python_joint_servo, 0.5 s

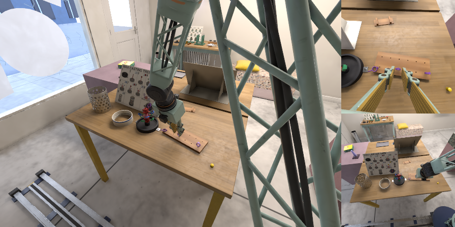R joints -25 28 123 -48 26 106, 684 184 81, 30 -22 -93, -60 -80 0, 27. Torso joints 56. Base. Camera 67 211 651, 80 1 -59, 2 -100 0
arm.servo_j([-0.439, 0.492, 2.149, -0.844, 0.457, 1.842])
arm.gripper.move(0.027)
torso.move(0.056)
base.move(0.000, 0.000, 0.000)

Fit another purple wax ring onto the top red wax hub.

arm.servo_j([-0.436, 0.507, 2.150, -0.874, 0.448, 1.871])
